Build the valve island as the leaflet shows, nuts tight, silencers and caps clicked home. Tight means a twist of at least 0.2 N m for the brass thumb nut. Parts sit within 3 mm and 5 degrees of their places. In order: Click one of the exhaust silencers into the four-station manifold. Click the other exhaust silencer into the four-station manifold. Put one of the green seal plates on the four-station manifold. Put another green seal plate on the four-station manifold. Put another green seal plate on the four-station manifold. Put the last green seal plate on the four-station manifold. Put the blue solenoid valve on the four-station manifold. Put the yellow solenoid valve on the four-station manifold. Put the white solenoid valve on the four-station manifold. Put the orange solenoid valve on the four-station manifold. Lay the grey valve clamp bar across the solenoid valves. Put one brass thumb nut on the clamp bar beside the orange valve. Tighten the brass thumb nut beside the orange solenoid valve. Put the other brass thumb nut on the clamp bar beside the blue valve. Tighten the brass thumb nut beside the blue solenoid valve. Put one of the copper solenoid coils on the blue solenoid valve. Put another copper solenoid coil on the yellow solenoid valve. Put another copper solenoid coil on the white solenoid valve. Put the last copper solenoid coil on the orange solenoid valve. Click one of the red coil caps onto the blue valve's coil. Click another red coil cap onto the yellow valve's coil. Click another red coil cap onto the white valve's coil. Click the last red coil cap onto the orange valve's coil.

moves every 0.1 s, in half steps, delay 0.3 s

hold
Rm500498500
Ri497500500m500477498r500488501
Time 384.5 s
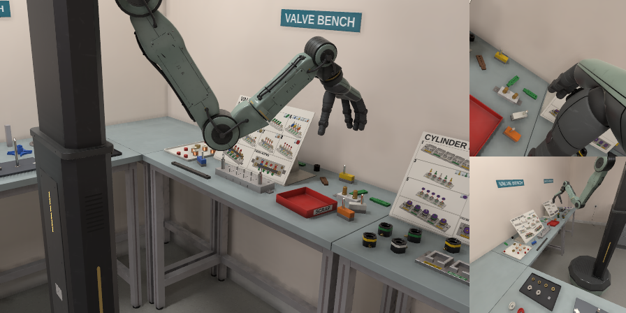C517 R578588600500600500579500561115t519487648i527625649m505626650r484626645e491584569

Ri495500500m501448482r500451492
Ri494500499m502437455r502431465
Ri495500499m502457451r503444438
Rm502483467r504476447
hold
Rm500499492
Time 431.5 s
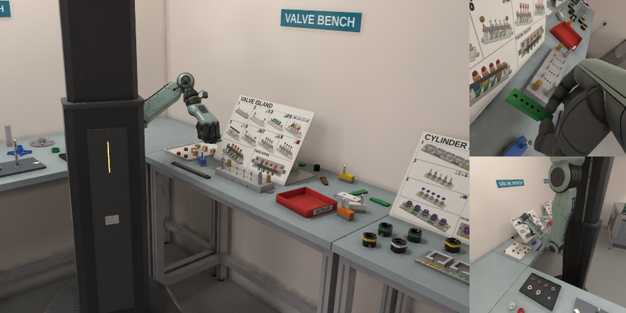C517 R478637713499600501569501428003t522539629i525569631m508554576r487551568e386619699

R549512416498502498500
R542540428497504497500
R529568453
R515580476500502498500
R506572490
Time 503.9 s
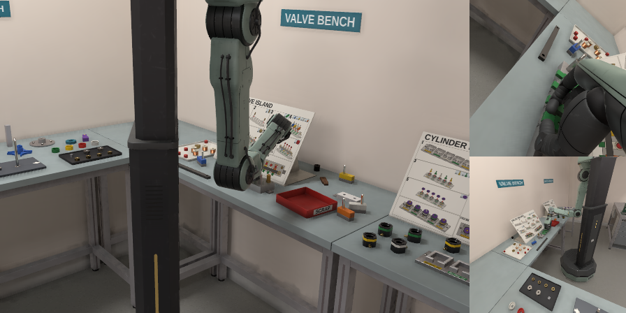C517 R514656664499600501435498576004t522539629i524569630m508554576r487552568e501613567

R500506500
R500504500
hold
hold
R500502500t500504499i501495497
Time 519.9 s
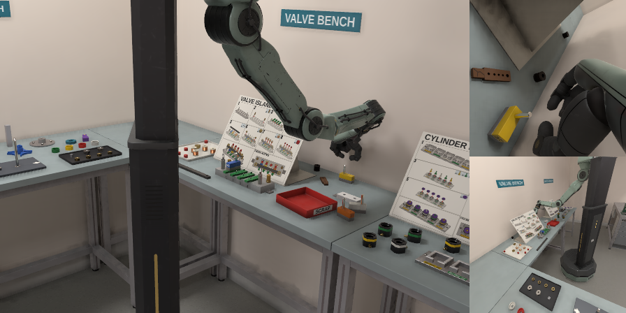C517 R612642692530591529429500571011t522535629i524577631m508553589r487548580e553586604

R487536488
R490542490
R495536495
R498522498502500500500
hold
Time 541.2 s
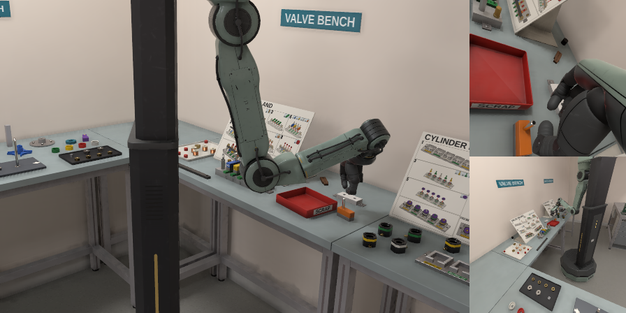C517 R594643608500600502496498600010t523536628i524577630m508552589r487549580e519611564

hold
hold
R492520500
R484538499
R485542499
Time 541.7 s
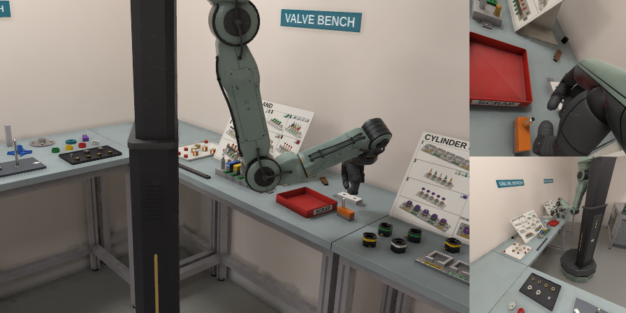C517 R594643607500600501496499600010t523536628i524577630m508552589r487549580e519611564

R492536500498498500500
R496522501
hold
hold
hold
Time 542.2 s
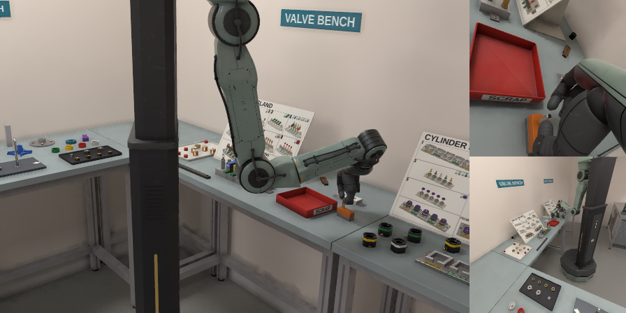C517 R591652607500600500495500600010t523536628i524577630m508552589r487549580e515612563

Rt499503500i500497500
Rt499505500i500496500
Ri500495500
Ri500495500
Ri500495500
Ri500495500
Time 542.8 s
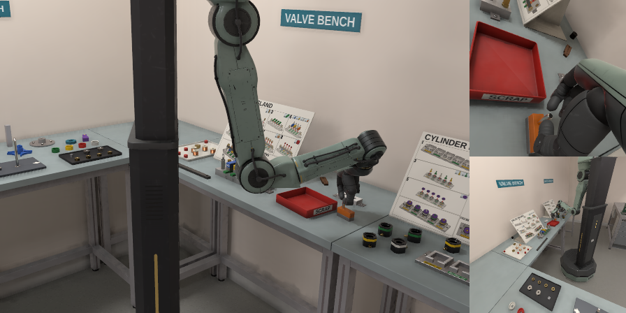C517 R591652607500600500495500600005t522539628i524574630m508552589r487549580e515612563

Rt500503500i500495500
Rt500504500i500495500
Rt501500500i500500499
Rt501501499i501498498r500500499
Rt501504498i501495497m500500497r500500496
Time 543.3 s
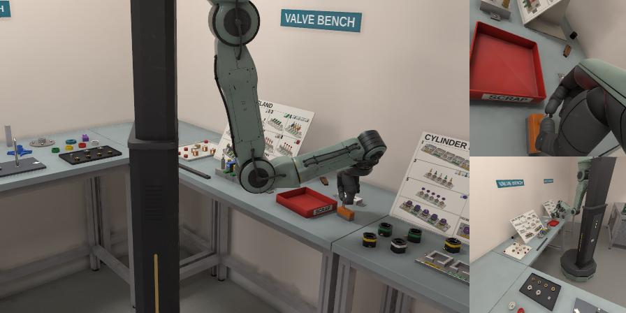C517 R591652607500600500495500600000t522542629i524567631m508552589r487549580e515612563

Rt500507497i501493497m500500496
Rm500500496r500500496
Rt501507497i501494497m500500496r500500497
Ri501493497m500500496r500500497
Rm500500496r500500497
Rm500500496r500501497
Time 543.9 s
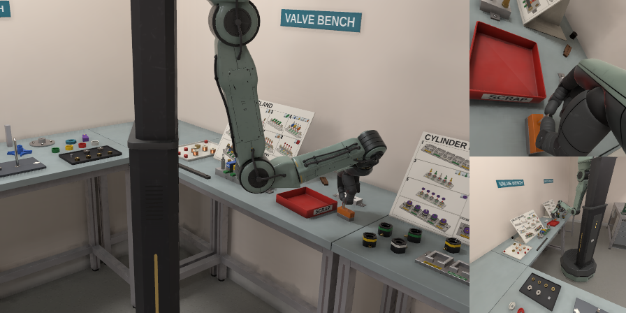C517 R591652607500600500495500600000t522543628i525566630m508552585r487549575e515612563

R500490500500502500500
R500470500500508500500t501507497m500500497r500501497
R490450510500516500500
R474436524500524500500m500501498r500501498
R457436538500530500500
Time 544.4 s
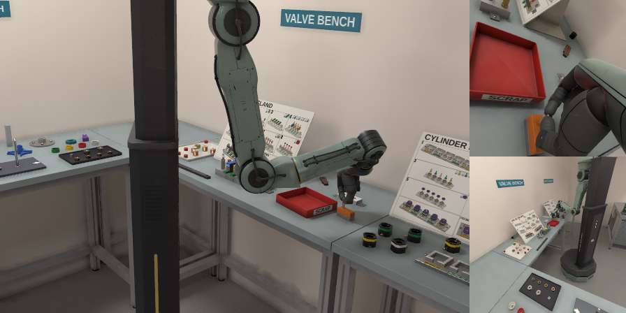C517 R591650607500600500496500600000t522543628i525565631m508552579r487550571e515612563

R444446551500534500500m500501499r500502499
R437458559502534500500
R434468561502532500500
R434476561502532500500
R439480556502530500500
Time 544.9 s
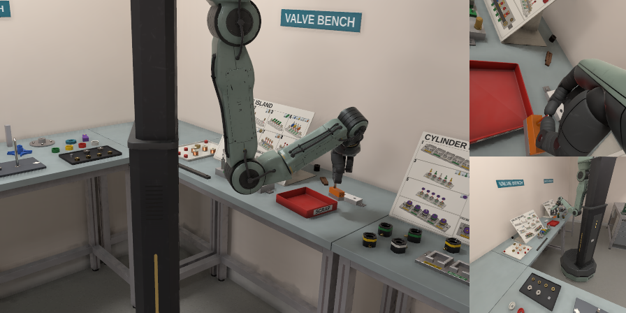C517 R581635617500600499523500597000t522543628i525565631m508554576r487552568e503614562

R442480554502528500500
R446480551502526500500
R447482548502526500500
R449484548502526502500
R451484547502524502500
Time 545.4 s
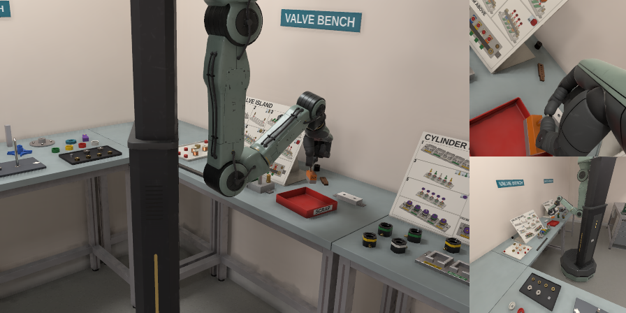C517 R564628633501600500550500586000t522543628i525565631m508554576r487552568e494614557

R451482547500524502500
R449482548500524502500
R446482551500526500500
R446482551500526500500
R442484554500528502500
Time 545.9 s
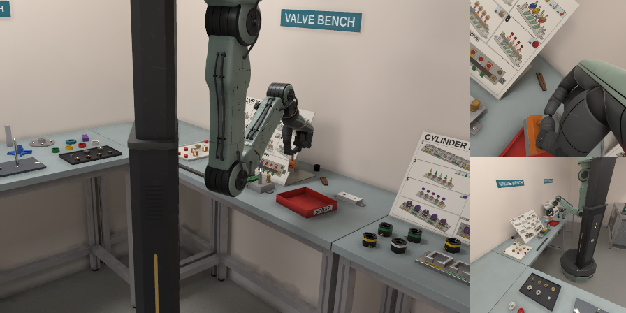C517 R550624646501600500570499572000t522543628i525565631m508554576r487552568e497614559

R437488559500530502500
R435504561500532500500
R437526559500532500500
R451550547500532502500
R469572529500532502500
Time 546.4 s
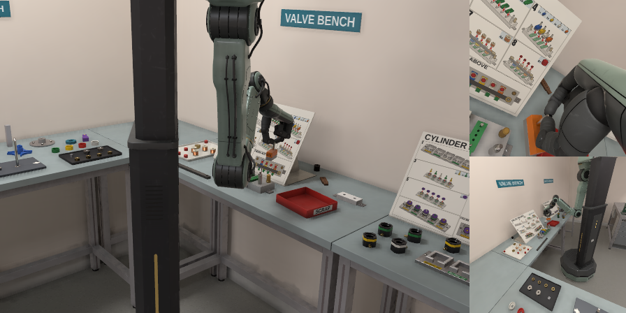C517 R534620662501600500587499549000t522543628i525565631m508554576r487552568e499613575

R486576513500528500500
R497564503500522500500
R500540500500514502500
R500516500500506502500
hold
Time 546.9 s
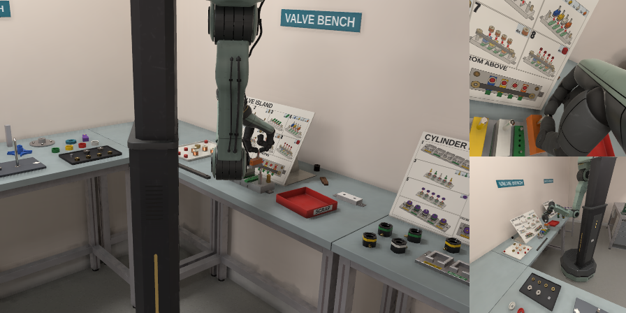C517 R524636671502600499598498522000t522543628i525565631m508554576r487552568e497612580

R500498498
hold
hold
R500502500496502491500
R500504502495502485500
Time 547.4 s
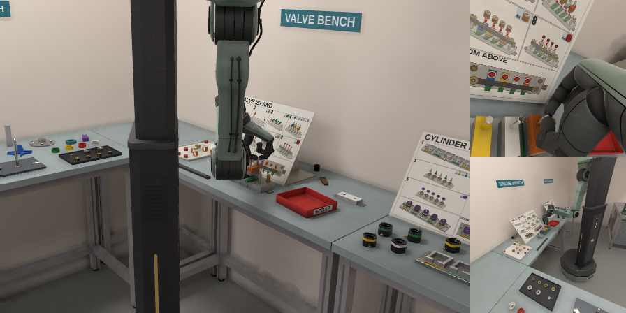C517 R524640671501600500598499517000t522543628i525565631m508554576r487552568e497612580

R498502502496502489500
hold
hold
hold
R500502500500498500500
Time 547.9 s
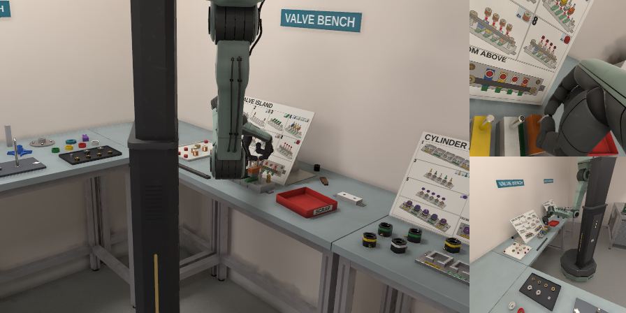C517 R524641671509600496598492516000t522543628i525565631m508554576r487552568e496611582

R500504500
R500506500
R500506500
R500506498
R500508498
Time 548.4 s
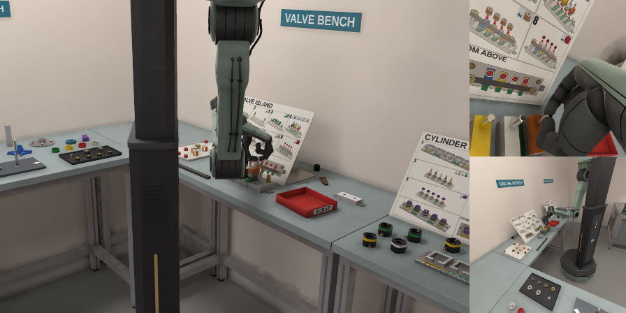C517 R525641671509600496598492517000t522543628i525565631m508554576r487552568e496612581

R500506500
hold
hold
R500500500t501505498i501495498
R500502500t500502499i500498499
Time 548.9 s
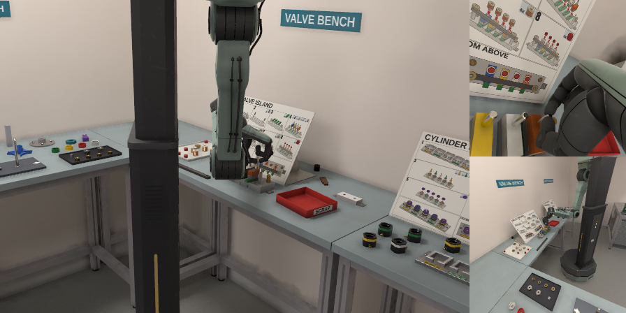C517 R525643671509600496598492517000t522543628i525565631m508554576r487552568e496612581

Rt500499500i500501500
hold
Rt500499500
Rt500499500i500501500
Rt500497500i499503500
Rt501494500i499508499m500499504r500498503
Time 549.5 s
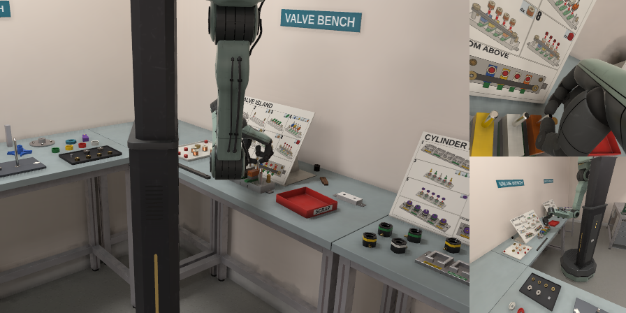C517 R525643671509600496598492517000t522541628i525567631m508554576r487552568e496612581

Rt500496500m500499508r500497507
Rt500499500m500498509r500497508
R500496500t500499500i500503500m500500507r500499507
R496482501500498500500t500495500i499505500m500500505r500500505
R488468503498494500500i499505500r500500503
R464468506496490499500m500500502
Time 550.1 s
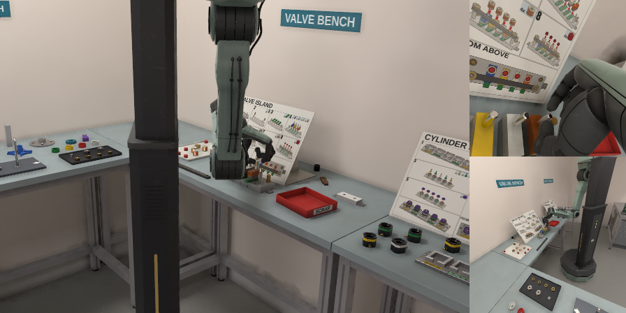C517 R525643671509600496598492517008t522537628i524576630m508552586r487549576e496612581

R439478511494486499500
R419494515492482500500
R408506520490480502500
R405514523490480502500
R407520524490480500500
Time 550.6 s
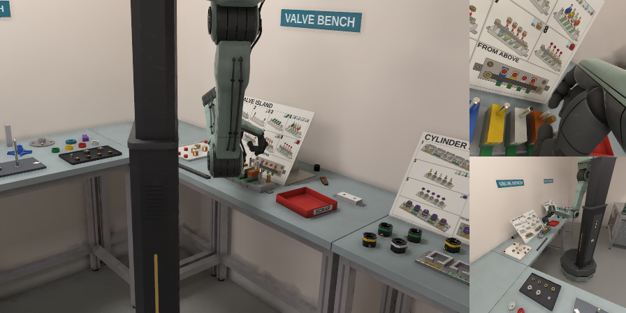C517 R512637673510599493596492528016t522532628i523581630m508552589r487549579e493611584

R408522530492480500500
R410522536492480502500
R413522543490480502500
R419522552492478500500
R425524561492478500500
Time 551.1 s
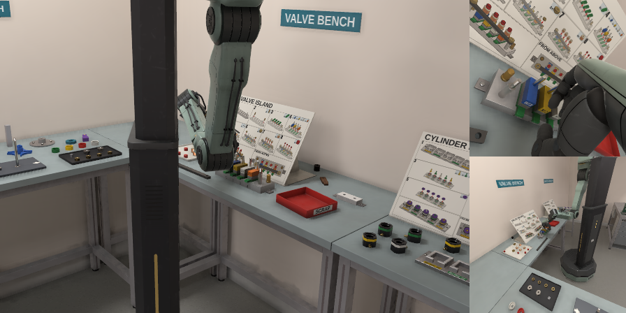C517 R487642680513598486588495546016t522532628i523581630m508552589r487549579e485608593

R430526566492480500500
R438528565494480499500
R445532559496482499500
R462534541496486501500
R478532523498488500500
